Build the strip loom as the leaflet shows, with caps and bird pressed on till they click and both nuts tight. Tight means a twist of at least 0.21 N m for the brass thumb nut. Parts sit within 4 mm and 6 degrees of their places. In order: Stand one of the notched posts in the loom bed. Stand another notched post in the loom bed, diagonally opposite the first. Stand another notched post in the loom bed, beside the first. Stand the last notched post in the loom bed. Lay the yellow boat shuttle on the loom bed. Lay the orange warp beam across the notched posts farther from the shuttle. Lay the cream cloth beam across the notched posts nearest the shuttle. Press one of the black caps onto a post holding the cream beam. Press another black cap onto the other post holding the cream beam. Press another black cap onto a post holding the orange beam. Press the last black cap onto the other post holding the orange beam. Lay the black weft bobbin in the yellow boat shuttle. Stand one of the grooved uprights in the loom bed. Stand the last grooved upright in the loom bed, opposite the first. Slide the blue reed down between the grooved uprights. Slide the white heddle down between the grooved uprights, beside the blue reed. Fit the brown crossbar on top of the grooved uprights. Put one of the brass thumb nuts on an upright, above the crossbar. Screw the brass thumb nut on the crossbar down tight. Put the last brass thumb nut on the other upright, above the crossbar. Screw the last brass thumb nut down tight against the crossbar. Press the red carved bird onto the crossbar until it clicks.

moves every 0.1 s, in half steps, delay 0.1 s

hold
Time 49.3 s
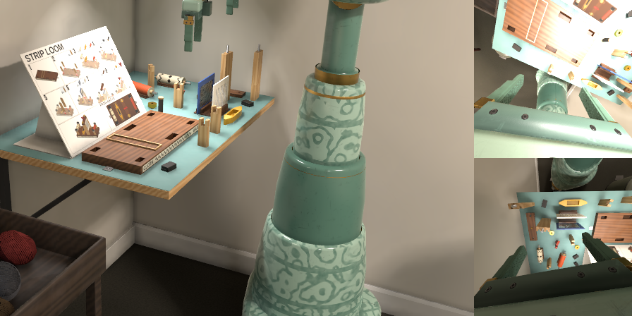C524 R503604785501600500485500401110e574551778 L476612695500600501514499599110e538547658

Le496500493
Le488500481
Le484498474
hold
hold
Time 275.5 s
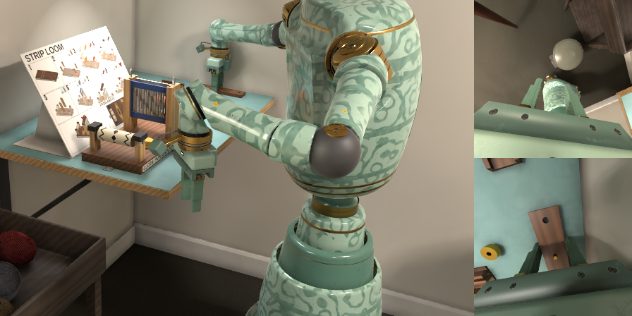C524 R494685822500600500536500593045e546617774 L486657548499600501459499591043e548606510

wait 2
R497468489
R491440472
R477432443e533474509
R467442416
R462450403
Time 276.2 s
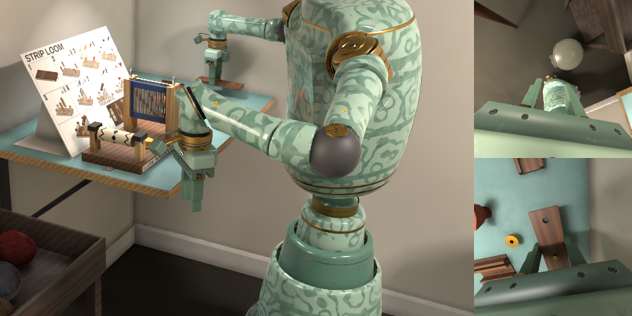C524 R490674814500600501536499593045e551614776 L486657548499600501459499591043e548606510

R461452399
R461454399
R460454396
R460454396500500500500
R461454399
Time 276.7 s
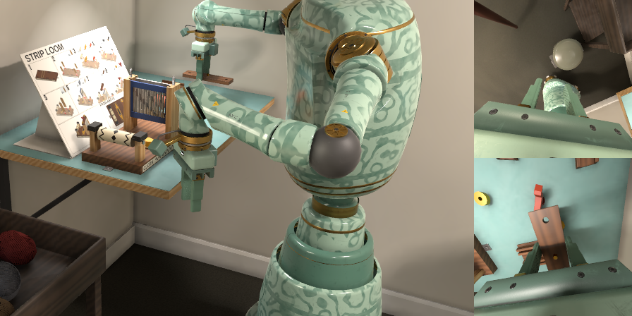C524 R480663788500600500536499593045e552609777 L486657548499600501459499591043e548606510

R459452398
R460452396
R460452396
R461454399
R461454399
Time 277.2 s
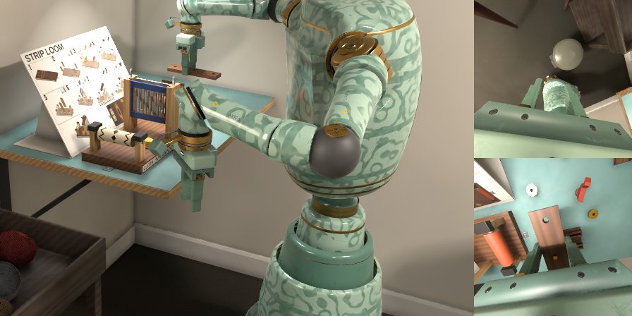C524 R469651762500600501536499593045e541597779 L486657548499600501459499591043e548606510

R461454399
R462454398
R462452398
R460452396e424428458
R461454399e425438451
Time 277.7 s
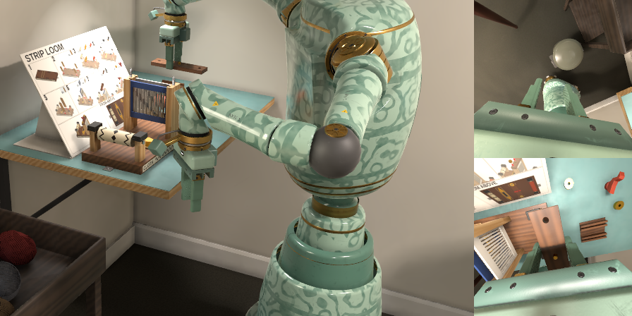C524 R458639736501600501536499593045e522578774 L486657548499600501459499591043e548606510

R461454399
R459452398
R460458396
R461466399
R470492422
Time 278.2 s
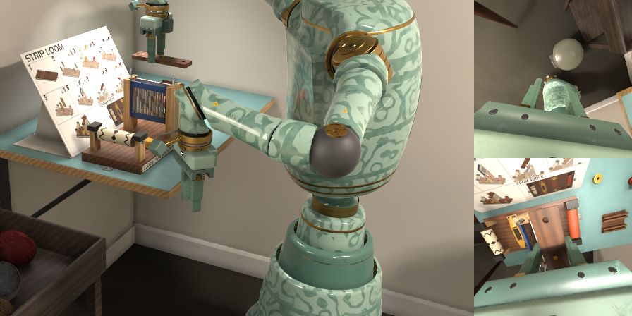C524 R448629709501600501536499593045e503562758 L486657548499600501459499591043e548606510

R480516445
R489518473
hold
hold
R503498500
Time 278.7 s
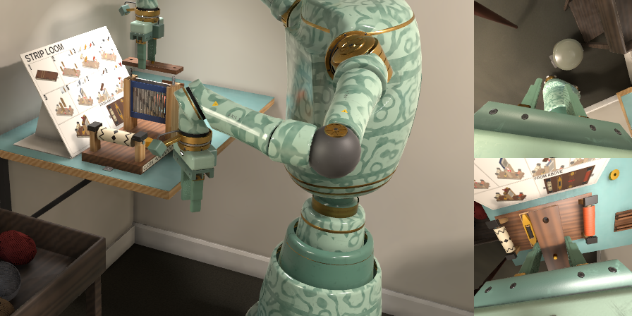C524 R444631699500600500536500593045e495559748 L486657548499600501459499591043e548606510

hold
R500502500
R499504499
R500504497
R498504496
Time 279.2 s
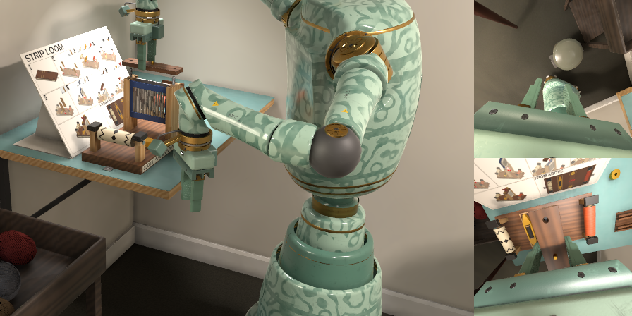C524 R443631699500600500536500593045e494559748 L486657548499600501459499591043e548606510

R500506497
R501508499
R503508500
R501508501
R500508500
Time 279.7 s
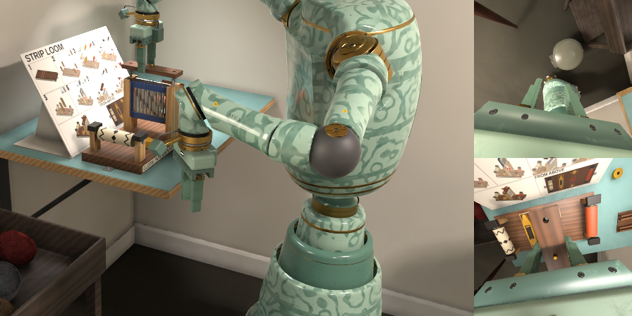C524 R443633698500600500536500593045e494560748 L486657548499600501459499591043e548606510

R500508500
R500508500
R501508501
hold
hold
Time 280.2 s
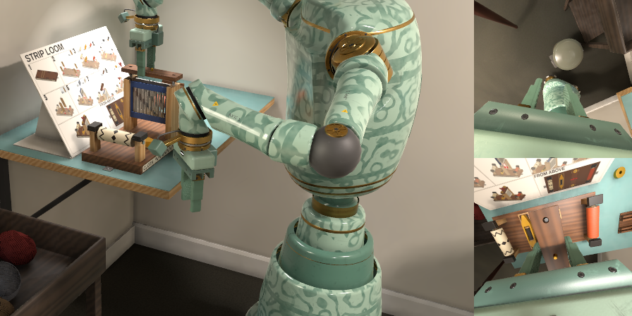C524 R443636699500600500536500593045e493561748 L486657548499600501459499591043e548606510

hold
R501510499e497512503
R501522499497502500500
R501520501
R500508500
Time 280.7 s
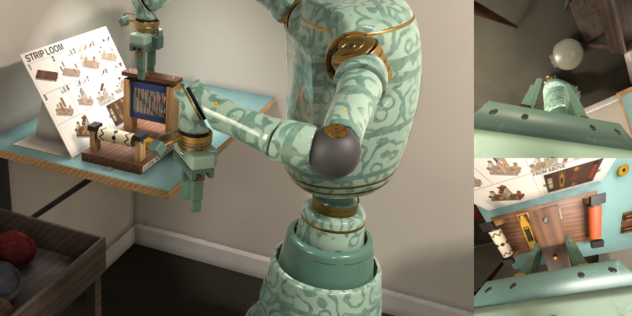C524 R443639698500600499537501593045e493563748 L486657548499600501459499591043e548606510

R503504500
R501504499
R500504500
hold
hold
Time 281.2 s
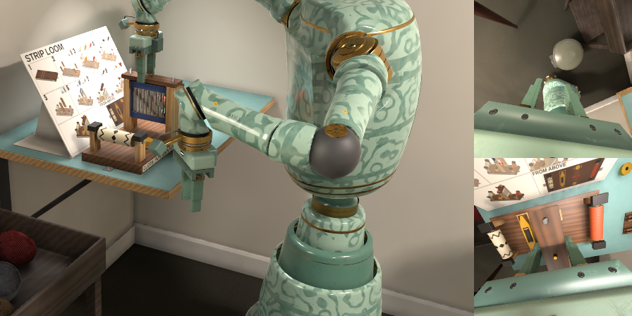C524 R443640698500600499537501593045e492564748 L486657548499600501459499591043e548606510

R501498501500500500512
hold
hold
R501500499
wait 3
R502466507500504500500
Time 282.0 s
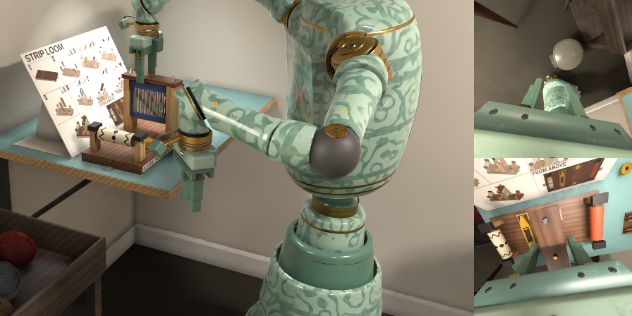C524 R443640698500600499537501593057e492564748 L486657548499600501459499591043e548606510

R500436517500512500500
R500432541500532500500
R500454566500552500497
R497490582501564499500
R497522585501566499500
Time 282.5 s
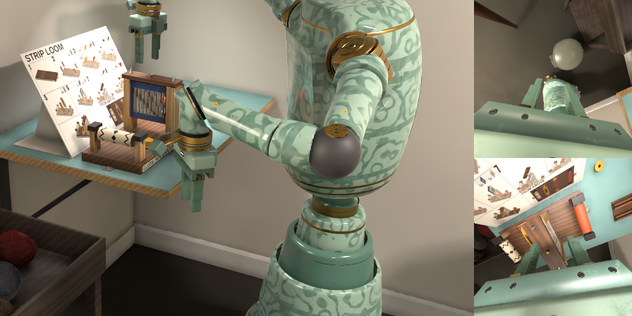C524 R443628709500600499561501579054e498559752 L486657548499600501459499591043e548606510

R497548582501566499500e524530536
R498562584500566500500
R498570586500566500500
R497570585501566501497
R497572582501568499500
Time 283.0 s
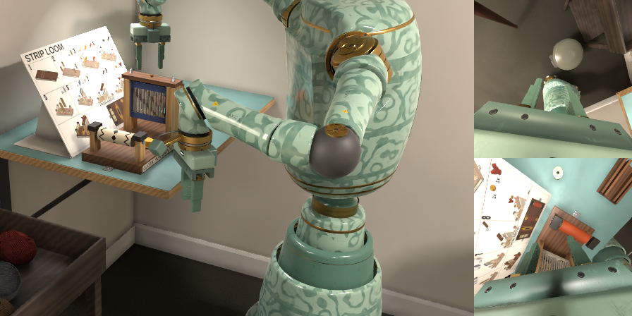C524 R442643731500600499595500530052e505566761 L486657548499600501459499591043e548606510

R497570582501568499500
R498570584501566501500
R498572584501566501500
R498572581500564500500
R496570576500562500500
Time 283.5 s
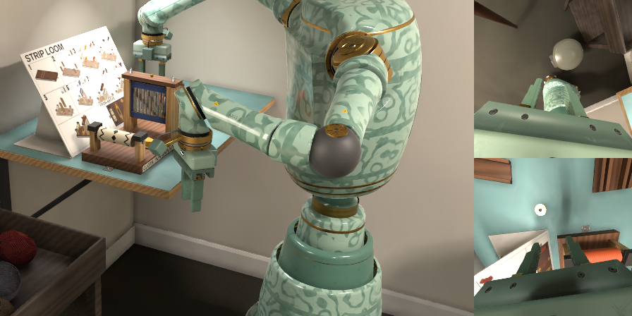C524 R441662753500600499595499469051e506573764 L486657548499600501459499591043e548606510

R498560567501552501500
R498544548501538501500
R498522526500520500500
R499506507
hold
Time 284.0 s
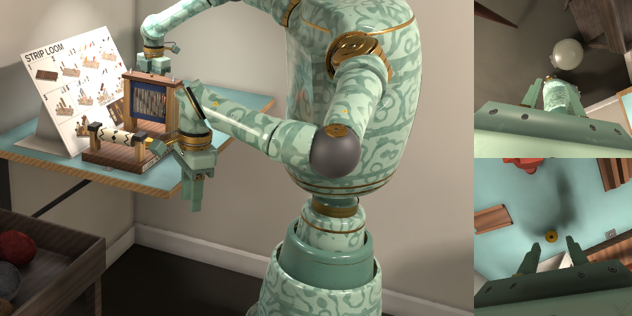C524 R441674766501600499578499438051e502580763 L486657548499600501459499591043e548606510

R501498499501500501500
hold
hold
R500500500
hold
R499510501
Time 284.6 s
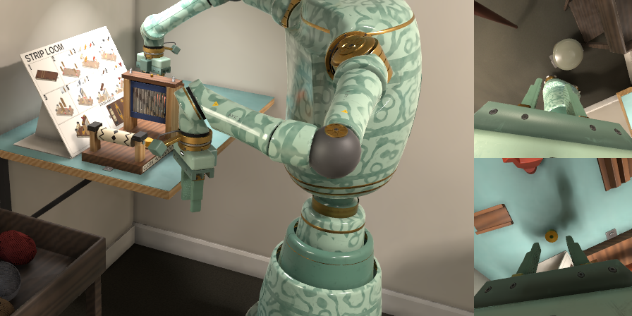C524 R441674766500600500578500438051e503580763 L486657548499600501459499591043e548606510

R499530504
R499544504
R499546501e472512477
R500534500e471498472
R501518501e478494479
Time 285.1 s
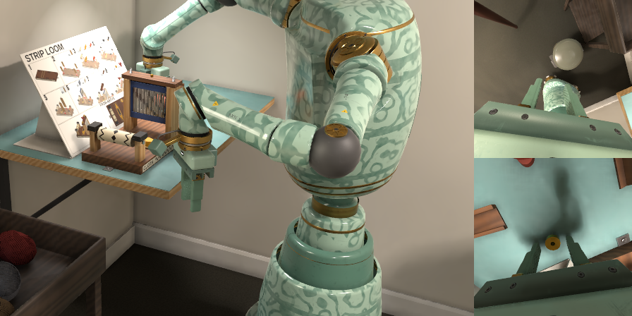C524 R440683767500600500579500438051e499584760 L486657548499600501459499591043e548606510

R501508501e488498489
hold
hold
hold
R501498499500500500460
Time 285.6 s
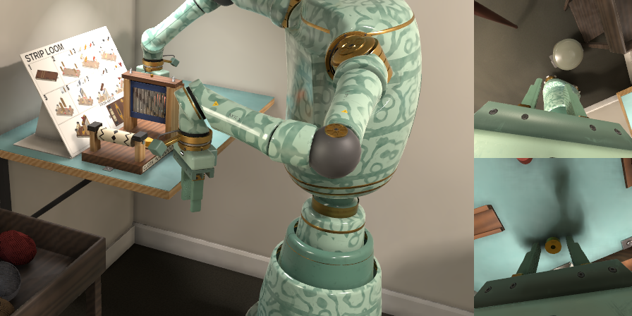C524 R440685767500600500579500438051e495583757 L486657548499600501459499591043e548606510

R500498500500500500460
R501500501500500500467
hold
hold
hold
R501470493
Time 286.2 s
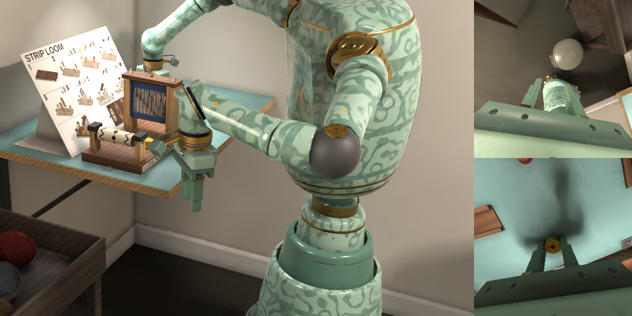C524 R440685767500600500579500438029e495583757 L486657548499600501459499591043e548606510

R500440483500498500500
R495418462500494500500
R494418442500492500500
R491418431500492500500
R491420428501490499500
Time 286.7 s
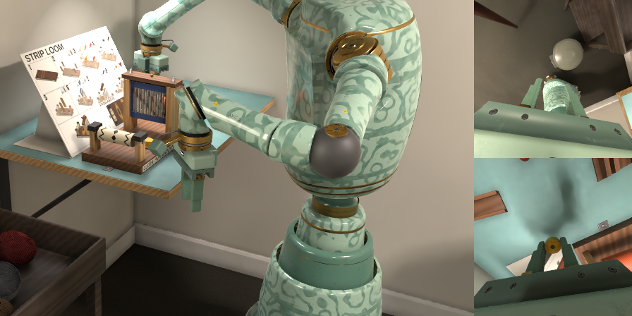C524 R439668758499600500581501441029e499572758 L486657548499600501459499591043e548606510

R491422425500490497500e495442470
R491424422499490499500e495448470
R491428422500488500500e499464480
R489430421500488500500e501476487
R489430421500488500500e497482486
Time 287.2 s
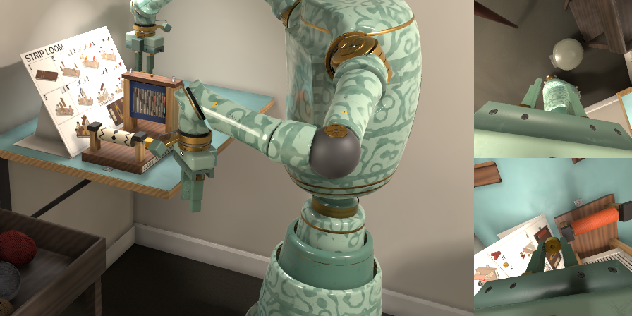C524 R436649738500600501586500449029e498559752 L486657548499600501459499591043e548606510

R489432418500490500500e493488485
R489434418500490500500e490492482
R489432418499488499500e485492478
R491432420499488499500e484496476
R491438422500490500500e480502475
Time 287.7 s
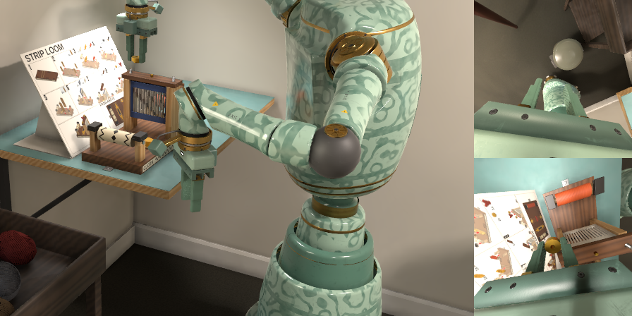C524 R433631716500600500591500458029e496555748 L486657548499600501459499591043e548606510

R491464434500492500500e478508477
R493490452499494501500e481506479
R496502475499496501500e490502488
R500500492e497502497
hold
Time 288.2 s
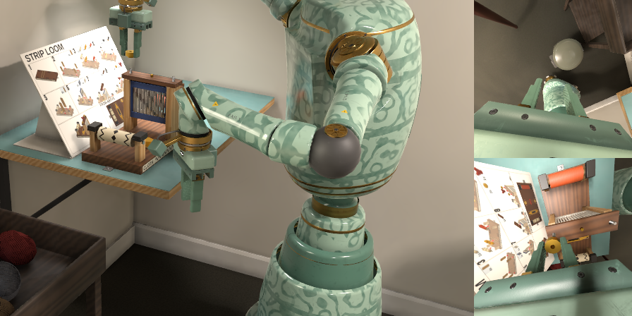C524 R431625703500600500593500464029e492556742 L486657548499600501459499591043e548606510

hold
R501520499
R503540497499500499500
R504542498
R503528500
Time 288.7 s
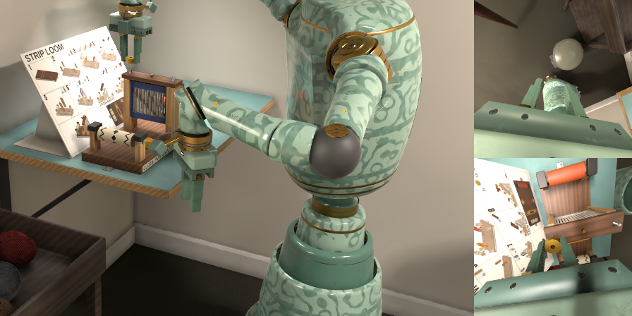C524 R432630703501600500593499464029e491558742 L486657548499600501459499591043e548606510

R503518500
R500512500
R500512500
R500510500
R503506500
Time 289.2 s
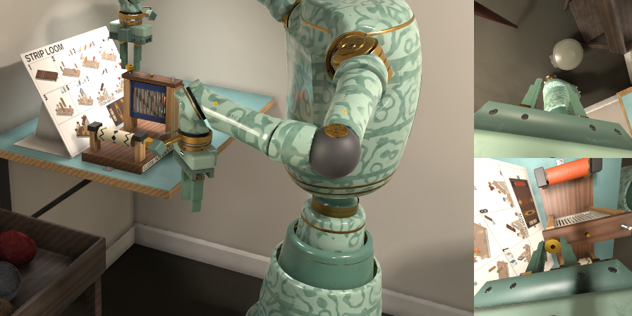C524 R432635703500600500593499464029e490560742 L486657548499600501459499591043e548606510

hold
hold
hold
R500500500500500500500
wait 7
R501500501500454500510
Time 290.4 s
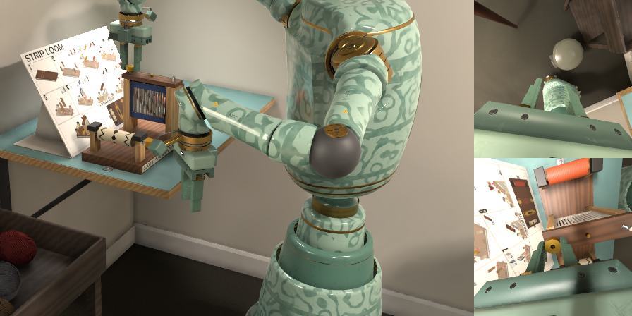C524 R432635703500600500593500464029e490560742 L486657548499600501459499591043e548606510

R501502501500406500508
R501502501500386500500
R500500500500386500500
R500500500500384500500e496534513
R500500500500384500500e497524509
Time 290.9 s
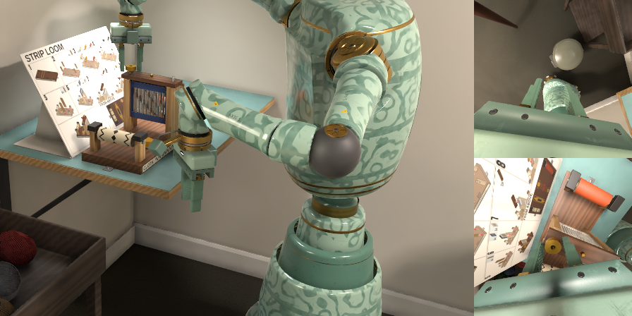C524 R432636703501600500593500536037e489565745 L486657548499600501459499591043e548606510

R501500501500384500500
R501498499500400500485e501496499
R501500499500474500500
R500498500500556500500
R501498501500600500500
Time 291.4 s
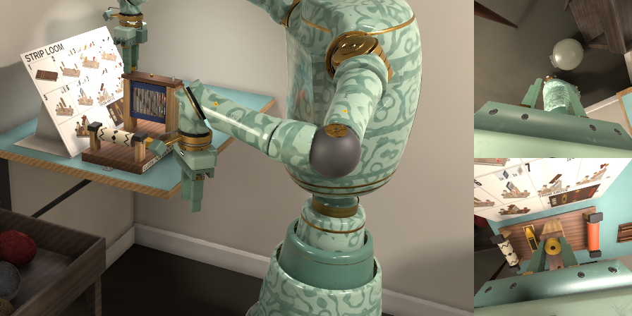C524 R432636703501600500539500592028e489567745 L486657548499600501459499591043e548606510

R500498500500610500500
R501498499500608500500
R501498499500610500500
R503498500500608500500e501482490
R501498501500608500500e498492493
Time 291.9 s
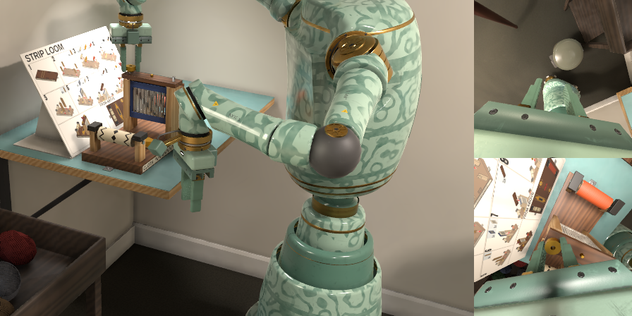C524 R432636703501600500598499521028e489560742 L486657548499600501459499591043e548606510

R501498501500608500500e500496497
R501498499500594500510e500500500
R501498499500522500509
R501500501500440500500
R501500501500400500500e498530517
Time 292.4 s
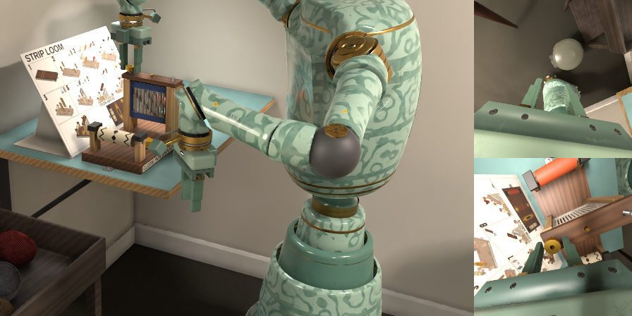C524 R432636703500600499587500450038e490559742 L486657548499600501459499591043e548606510

R501500501500392500500
R500498500500392500500
R500500500500390500500
R500500500500390500500e497530511
R501500501500392500500e499518507
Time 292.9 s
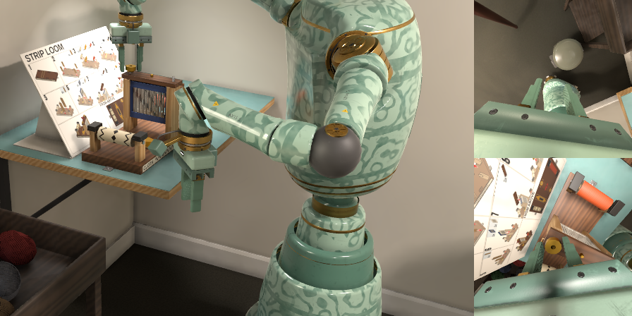C524 R432636703501600500591499542037e489566745 L486657548499600501459499591043e548606510

R501500501500392500500
R501498499499406501485e501494499
R503500500500480500500
R500498500500558500500
R500498500500600500500
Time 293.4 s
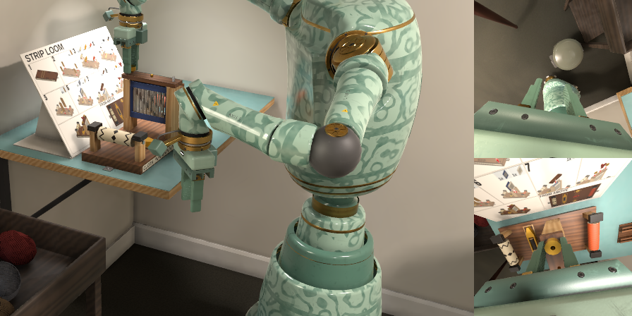C524 R432636703501600500540500592029e489567745 L486657548499600501459499591043e548606510

R500498500500608500500
R501498499501608501504
R503498500500608500500
R503498500500608500500e501480487
R501498501501608499500e500494494
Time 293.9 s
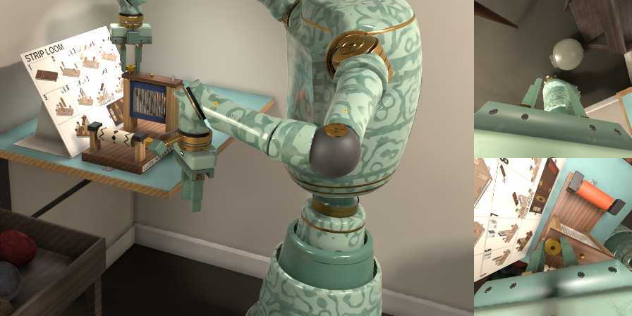C524 R432636703500600499598500521029e490559742 L486657548499600501459499591043e548606510

R500498500501608499500e499502499
R500498500500594500510
R503498500500520500508
R503498500500442500500
R501500501500400500500e496534518
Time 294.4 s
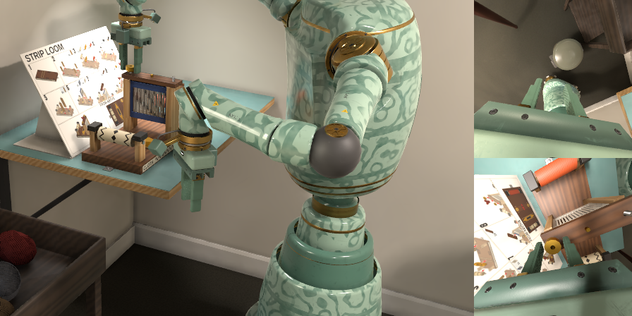C524 R432636703500600500587500450039e490558741 L486657548499600501459499591043e548606510

R500500500500390500500
R500500503500392500500
R500498500500392500500
R501500501500392500500
R500500500500392500500
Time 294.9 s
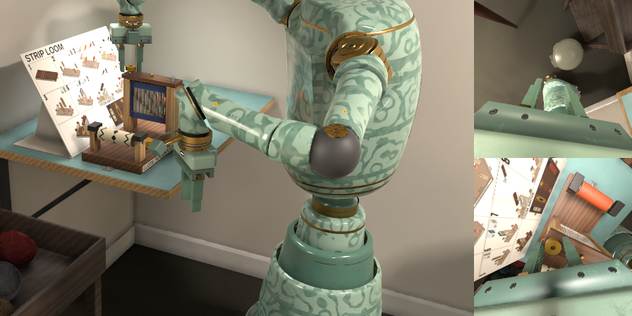C524 R432636703501600500591499541037e489565745 L486657548499600501459499591043e548606510

R500498500500392500500
R501498501500406500485e500498500 Le500500500
R503500500500478500500
R501500499500558500500
R501500499500602500500
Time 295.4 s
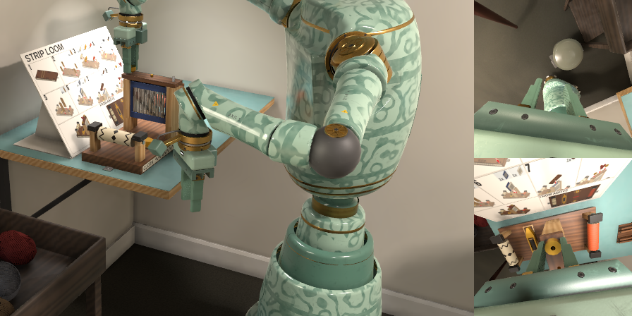C524 R432636703501600500539500592028e489567745 L486657548499600501459499591043e548606510

R500500500500610500500
R501500501500610500500
R503500500500608500500
R503500500500606500500e503482491
R501500499500606500500e501492496
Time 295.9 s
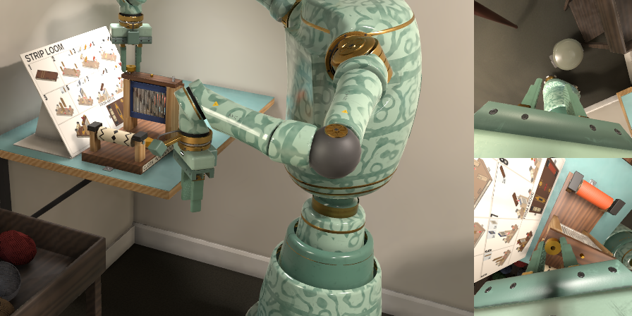C524 R432636703500600500598500521028e490559742 L486657548499600501459499591043e548606510

R500500500500608500500e497502497
R500500500500602500500e497506500
R500500500499566499500
hold
hold
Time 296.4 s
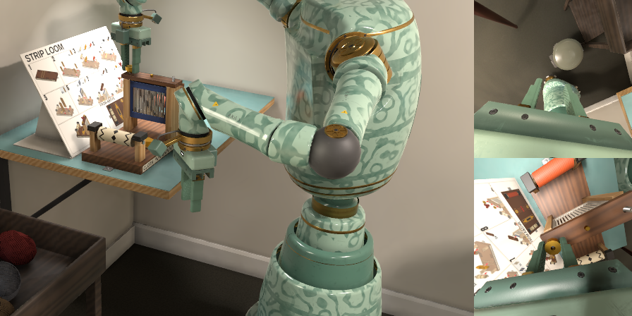C524 R432636703500600500580500440028e490559741 L486657548499600501459499591043e548606510

R503500500500500500500
hold
hold
R500500500499456499510e495522509
R500500500500412500509
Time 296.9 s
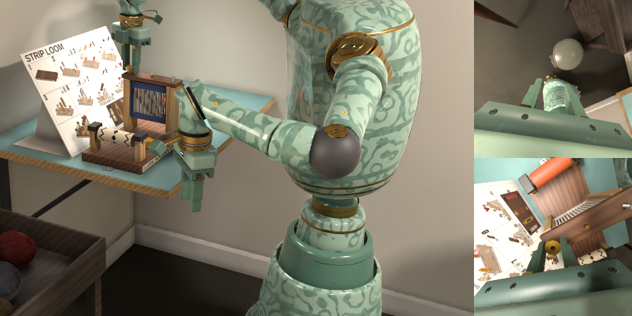C524 R432636703500600500579500438028e490558741 L486657548499600501459499591043e548606510

R500500500500392500500
R501498501500390500500
R501498501500392500500
R500498500500392500500e499528513
R501498499500394500500e499518507
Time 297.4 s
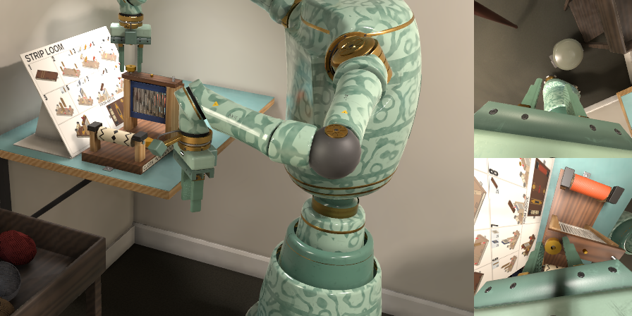C524 R432636703501600500597499523037e489565745 L486657548499600501459499591043e548606510

R501500501500392500500
R500498500500392500500e500502500
R500500500500408500486
R501500499500480500500
R503500500500558500500
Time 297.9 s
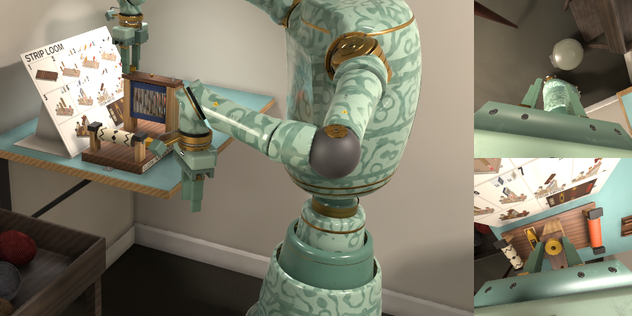C524 R432636703501600500538500592032e489568746 L486657548499600501459499591043e548606510

R503500500500600500500
R501500501500608500500
R500500500500610500500
R500500500500608500500
R501500499500608500500
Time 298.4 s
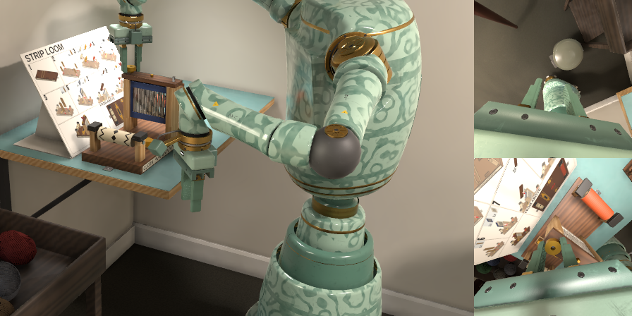C524 R432636703500600500592500540028e489562743 L486657548499600501459499591043e548606510

R501500499500606500500e500484489
R500500500500608500500e498496496
R501500501500594500510e499506504
R501500501500520500509
R500500500499442499500
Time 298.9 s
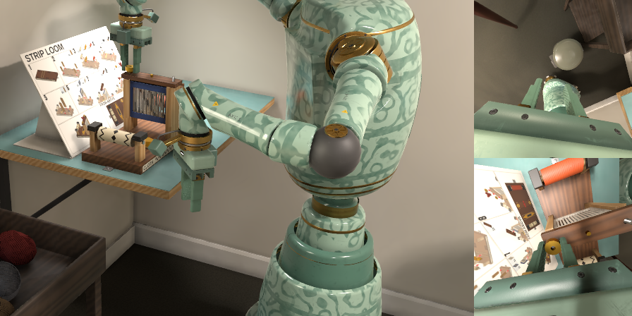C524 R432636703500600500586500449030e490559741 L486657548499600501459499591043e548606510

R500500500499400499500
R500498500500392500500
R501498501500392500500e499532516
R501498501500390500500
R500500500499392501500
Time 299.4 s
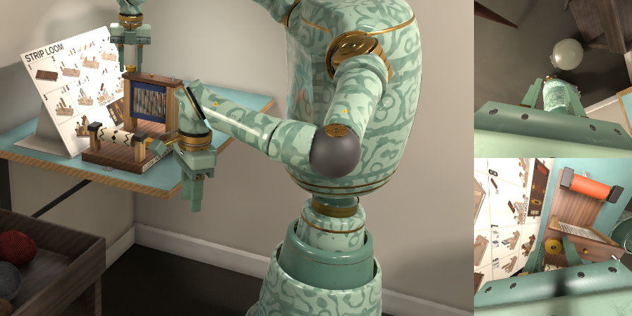C524 R432636703501600500597499523037e489565744 L486657548499600501459499591043e548606510

R501498499499392501500e502504504
R503500500500392500500
R500498500500406500486e500496497
R500502500500480500500
R500500500500558500500
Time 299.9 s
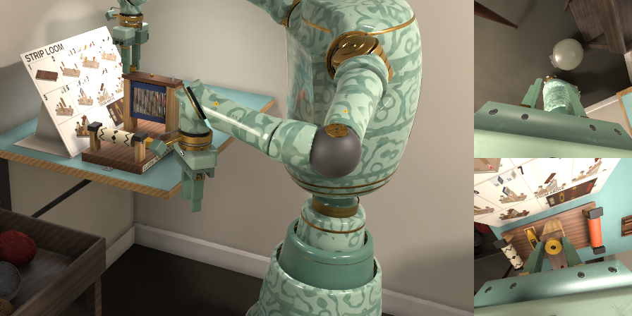C524 R432636703501600500538500592029e489568746 L486657548499600501459499591043e548606510

R501500499500600500500
R500500500500608500500
R501500501500608500500e501480490
R501500501500610500500
R501500499501610501500
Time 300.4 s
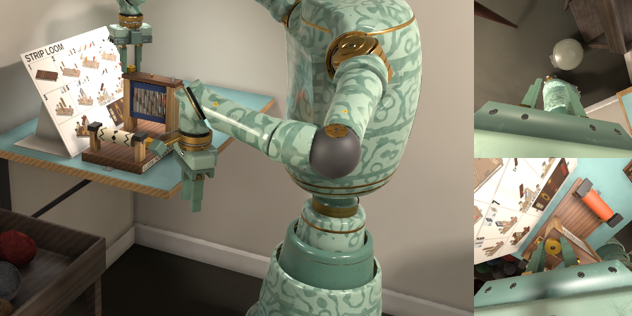C524 R432636703501600499591500541029e489562743 L486657548499600501459499591043e548606510

R500500500501608499500e498486487
R500500500501608499500e499502499
R501500501500596500510
R501500501500522500508
R501498499500442500500
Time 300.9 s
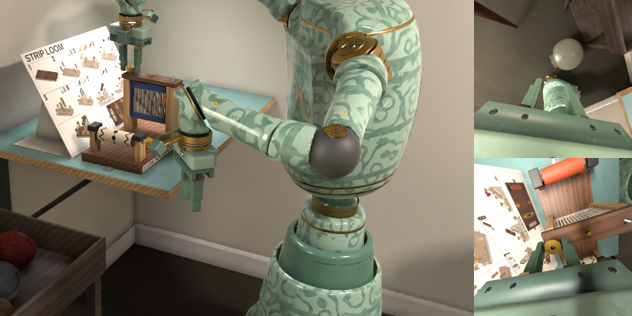C524 R432636703500600500586499449039e490558741 L486657548499600501459499591043e548606510

R500500500500400500500e498534520
R501500501500392500500
R500500503500390500500
R500498500500392500500
R500498500500392500500
